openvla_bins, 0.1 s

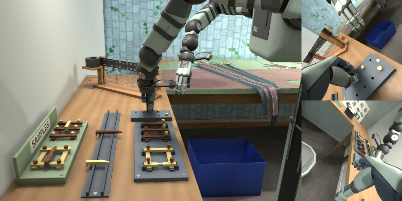R 142 -45 1113, 1 94 34, -38 32 -87, 81, tips 13 -10 103, 18 89 104, 3 90 105, -11 90 102. L -2 33 1009, 0 94 34, 4 34 -94, 1, tips 12 -31 104, 20 -46 106, 5 -43 104, -8 -34 52. Base. Camera 399, 1 -94 -34

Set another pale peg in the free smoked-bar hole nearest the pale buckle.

128 128 128 128 128 128 255 128 128 128 128 128 128 128 128 128 128 128 128 128 126 127 128 128 128 0 128 128 128 128 128 128 128 128 128 128 128 128 128 128 128
